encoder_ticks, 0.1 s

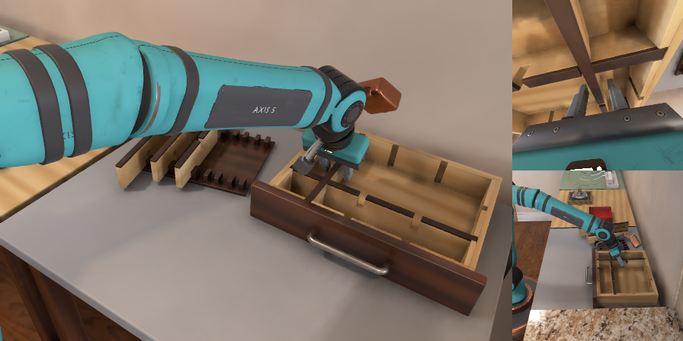R joints 23 5 106 9 45 -19, 730 -256 49, 42 -6 -90, 15 99 0, 36. Camera 18 -369 588, 73 29 -62, 40 -92 4
2308,2100,3259,2148,2555,1830,36

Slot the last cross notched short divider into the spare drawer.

2307,2089,3226,2141,2598,1840,36
